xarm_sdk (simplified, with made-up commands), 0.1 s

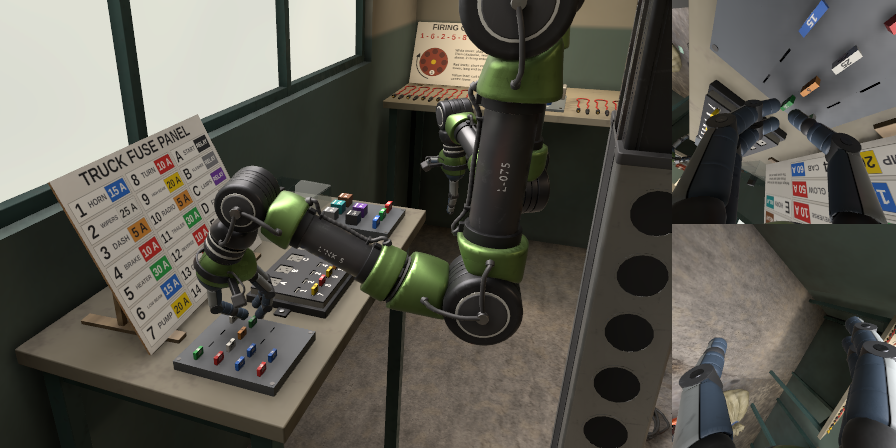R 299 -581 2, 34 -52 -78, 55 -57 61, 126, tips 0 -75 146, 12 74 147, -12 74 147. L 445 214 46, -5 -43 -90, 80 52 -29, 8, tips 0 13 145, 12 -12 146, -12 -12 146. Base. Camera 12 938 572, 33 -85 -41, -93 -36 0
right.set_servo_cartesian([299.1, -580.7, 2.0, 142.0, 5.6, 39.9])
right.set_gripper_position(850)
right.move_thumb(0.0, -74.9, 145.6)
right.move_index(11.5, 73.7, 146.7)
right.move_middle(-11.5, 73.7, 146.7)
left.set_servo_cartesian([445.4, 214.3, 46.5, -162.0, 18.4, 129.0])
left.set_gripper_position(55)
left.move_thumb(0.0, 13.1, 145.1)
left.move_index(11.5, -12.4, 146.0)
left.move_middle(-11.5, -11.9, 146.2)
base.move(0.0, 0.0, 0.0)

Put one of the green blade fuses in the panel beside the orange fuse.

right.set_servo_cartesian([299.2, -580.7, 2.0, 141.9, 5.6, 39.9])
right.move_index(11.5, 73.6, 146.8)
right.move_middle(-11.5, 73.6, 146.8)
left.set_servo_cartesian([445.0, 213.8, 39.5, -162.2, 18.3, 129.0])
left.set_gripper_position(52)
left.move_thumb(0.0, 12.8, 144.9)
left.move_index(11.5, -13.2, 146.1)
left.move_middle(-11.5, -11.9, 145.7)
